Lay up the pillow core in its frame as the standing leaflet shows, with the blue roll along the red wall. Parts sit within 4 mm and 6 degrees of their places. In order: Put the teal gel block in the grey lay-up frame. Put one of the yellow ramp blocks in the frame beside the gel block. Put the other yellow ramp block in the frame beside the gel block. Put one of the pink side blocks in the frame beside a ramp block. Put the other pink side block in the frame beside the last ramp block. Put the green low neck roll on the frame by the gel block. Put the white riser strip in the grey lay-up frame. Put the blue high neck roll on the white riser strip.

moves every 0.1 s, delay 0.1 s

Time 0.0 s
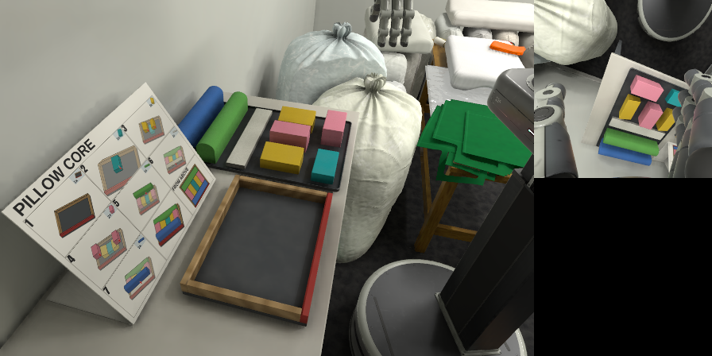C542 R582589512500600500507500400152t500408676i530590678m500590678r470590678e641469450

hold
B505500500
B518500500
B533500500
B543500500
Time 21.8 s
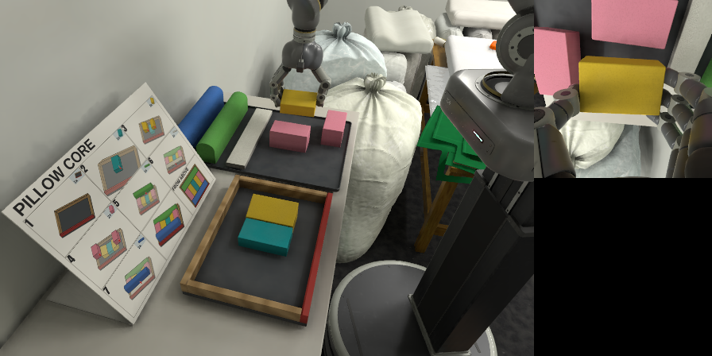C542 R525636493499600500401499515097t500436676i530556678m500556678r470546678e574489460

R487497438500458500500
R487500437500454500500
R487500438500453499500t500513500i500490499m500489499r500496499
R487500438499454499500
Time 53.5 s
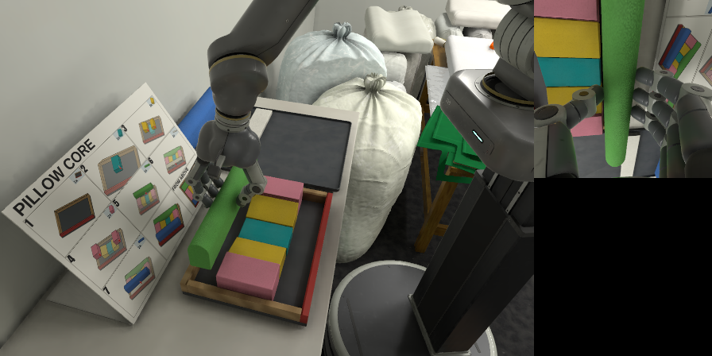C542 R481630385487599504404486525037t500463676i530524678m500523678r470523677e556491402

hold
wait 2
R499504501499500499500
R497509502498500498500
R497514502497500497500
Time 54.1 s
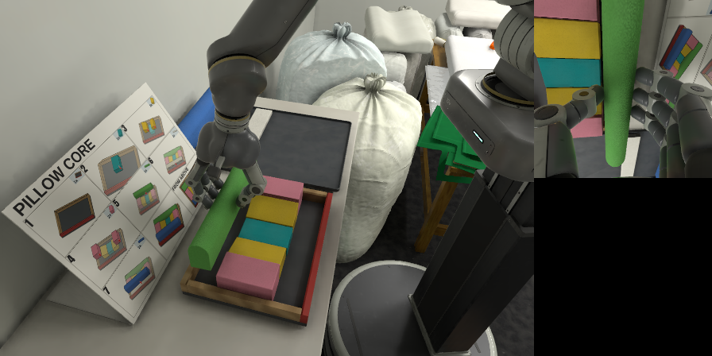C542 R480632385488599503404487525037t500463675i530523678m500523678r470523677e555491403

R498516501497500497500
R499516501498501498500
R500515500499500498500
R501512500
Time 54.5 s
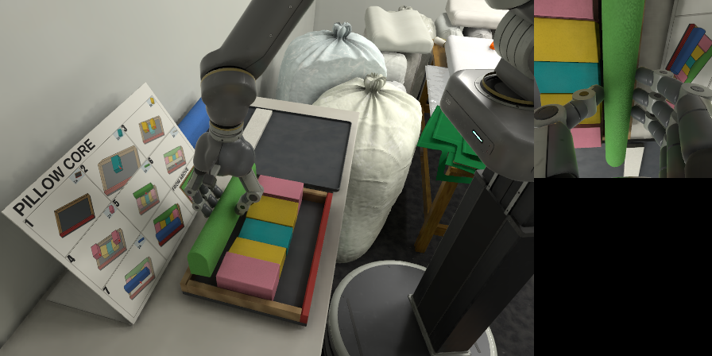C542 R479639386492600499404492526037t500463675i530523678m500523678r470523677e550497405

R501509502
R500508502501500500500
R500509500502500500500
R500510498502500500500
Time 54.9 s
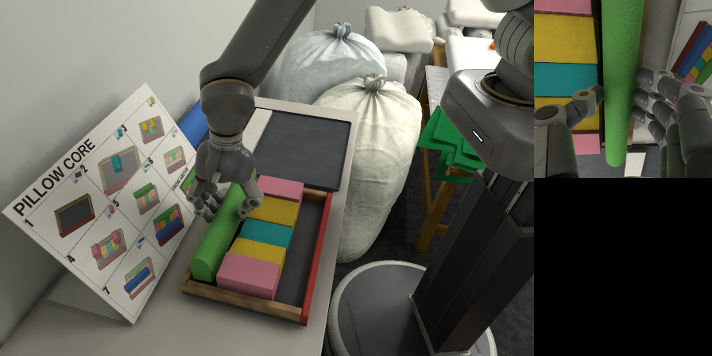C542 R480643386493600500404493526037t500463675i530523678m500523678r470523677e547500405

R499509498502500500500
R499506499502500500500
R500504499
R501502499501500500500
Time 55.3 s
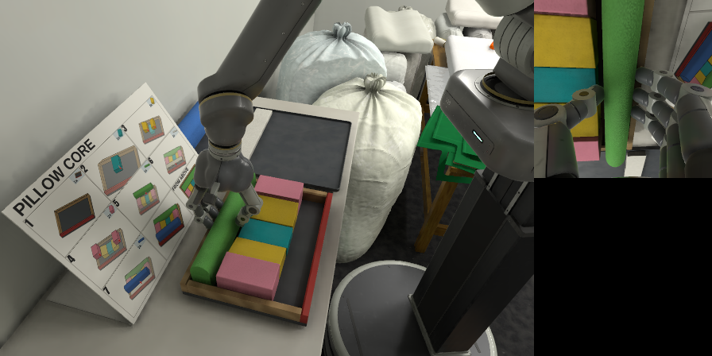C542 R479647385493600503404493525037t500463675i530523678m500523678r470523677e546503402

hold
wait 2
R500499500t500506499i500497500m500497499
Rt500502500i500499500m500499500r500499500
R500499500t500499500i500501500m500501500r500501500
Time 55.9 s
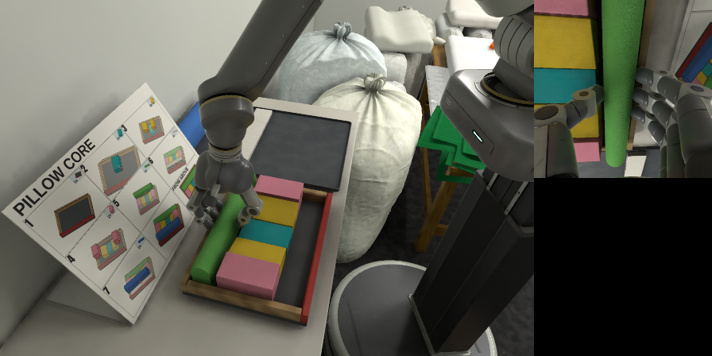C542 R480647385493600504404492525037t500463676i530524678m500523678r470523677e546503401

Rt500498500i500502500m500502500r500502500
Rt500497500i500504500m500504500r500504500
Rt500496500i500505500m500504500r500505500
Rt500487500i500517500m500518500r500517500
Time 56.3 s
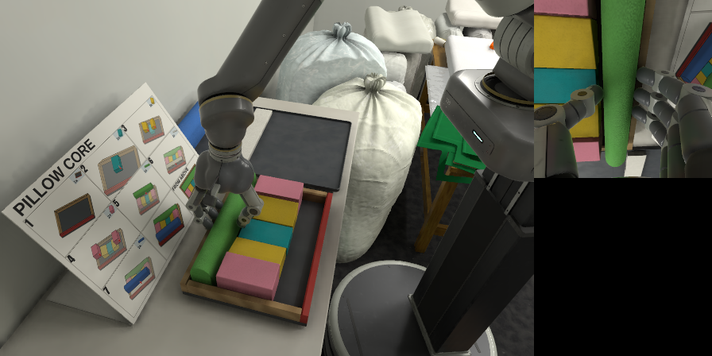C542 R479647385493600504404492525043t500460676i530526678m500526678r470526678e546503401

R500498500t500480500i500522500m500522500r500523501
R500488500t500476500i500525501m500529500r500526501
R501477503t500484500i500520500r500520500
R504471514t500494500
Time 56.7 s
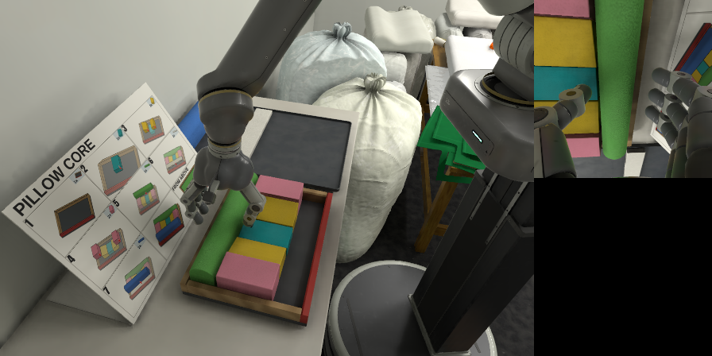C542 R479643385493600504404492525087t500441676i530550679m500551679r470550679e547501401

R507472528500500499500t500501499
R511481544t500502500
R515491556499500498500t500502500
R516497560r500501500e509490538
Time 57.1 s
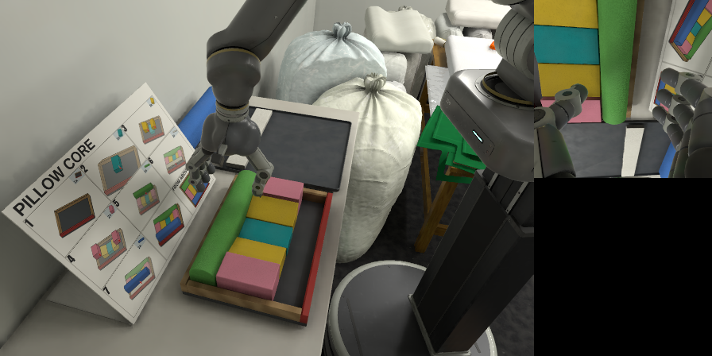C542 R483633401493600504404493525097t500439676i530558678m500558678r470558678e553493409

R516499561
R517500562499500498500
R517500561
R514500562
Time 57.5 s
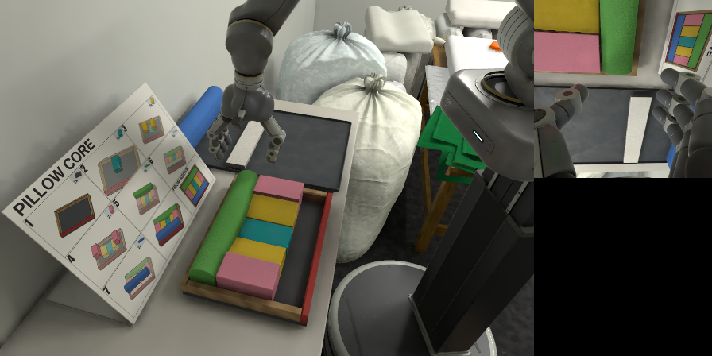C542 R491633428496600502403495525096t500439676i530558678m500558678r470558678e558489425

R512501562500501499500
R510500562500501498500
R508500563500500498500
R505500564
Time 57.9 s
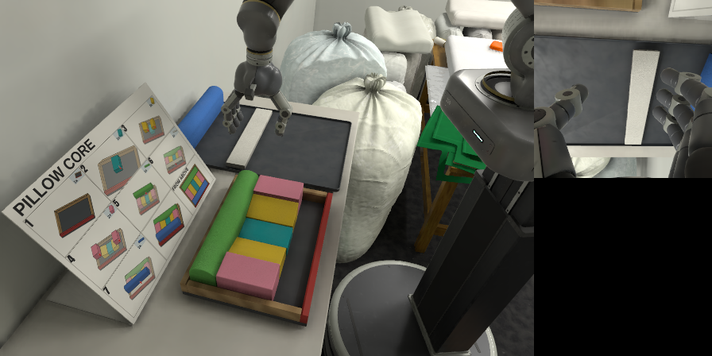C542 R496633456497600501403497526096t500439676i530558678m500558678r470558678e561489439

R503500564499500499500
R502500563
R501503563500500499500
R500507562500500499500e500523532
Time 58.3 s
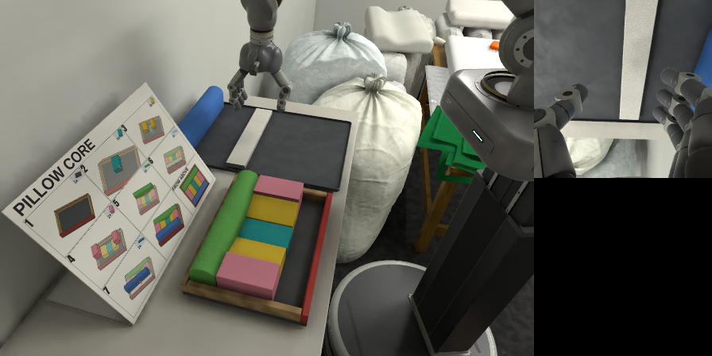C542 R497633485499600500403499525096t500439676i530558678m500558678r470558678e563495454

R500513558500501499500e499527532
R501523544
R501532527
R500533512
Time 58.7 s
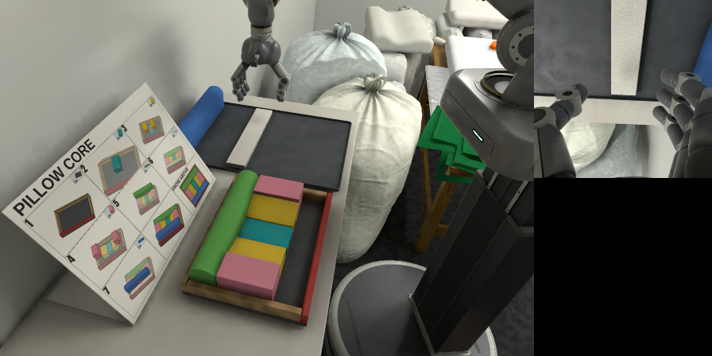C542 R497641507501600499403501526096t500439676i530558678m500558678r470558678e562507468

R500527502
R500516499
R500506499
R500502499
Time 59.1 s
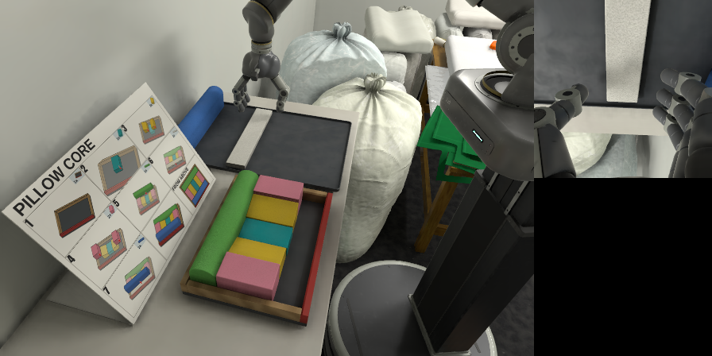C542 R497651509500600500403501526096t500439676i530558678m500558678r470558678e559515471

hold
hold
hold
hold
R500505500t500508500i500492500m500492500r500492500
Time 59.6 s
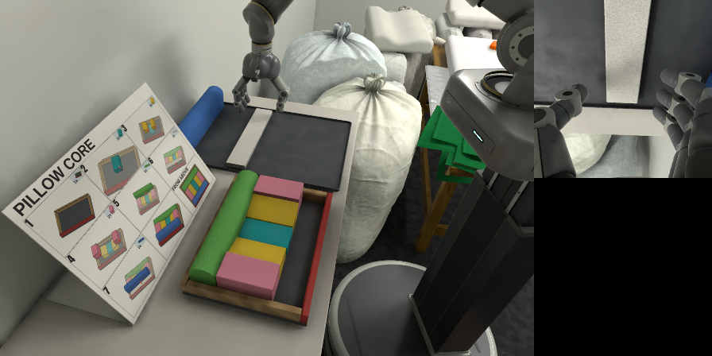C542 R497652509500600500403500526096t500439676i530558678m500558678r470558678e559515471

R500510500t500512500i500489500m500488500r500488500
R499512500500499500500i500488500m500488500r500488500
R499511500t500508500i500488500m500488500r500488500
R500509499t500511500i500488500m500488500r500488500
